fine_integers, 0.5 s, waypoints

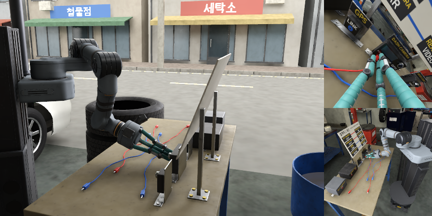R 478 -311 46, 76 -53 -37, 30 -22 93, 14. Base. Camera 154 -1252 461, 29 93 -23, 95 -30 1
47795,-31113,4643,17803,9188,6290,1421,0,0,0

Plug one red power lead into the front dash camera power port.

48818,-31800,4659,17693,9216,6321,20,-3,-10,-1
